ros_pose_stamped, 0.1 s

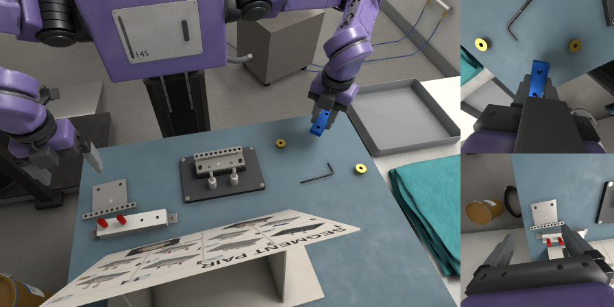R 440 -222 1041, 0 0 -100, -5 100 0, 94. L 375 365 978, 0 1 -100, -72 -70 0, 29. Base. Camera 817 40 1537, -57 10 -81, 21 98 -2
right_pose: {position: {x: 0.4397, y: -0.2217, z: 1.0414}, orientation: {x: 0.027, y: -1.000, z: -0.002, w: 0.000}}
right_gripper: {position: 0.0939}
left_pose: {position: {x: 0.3747, y: 0.3652, z: 0.9783}, orientation: {x: -0.922, y: 0.388, z: 0.002, w: 0.002}}
left_gripper: {position: 0.0292}
base: {forward: 0.0000, left: 0.0000, turn_left: 0.000}

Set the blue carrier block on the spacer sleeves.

right_pose: {position: {x: 0.4401, y: -0.2223, z: 1.0411}, orientation: {x: 0.027, y: -1.000, z: -0.002, w: 0.000}}
right_gripper: {position: 0.0940}
left_pose: {position: {x: 0.3923, y: 0.3136, z: 1.0192}, orientation: {x: -0.882, y: 0.471, z: 0.002, w: -0.002}}
left_gripper: {position: 0.0192}
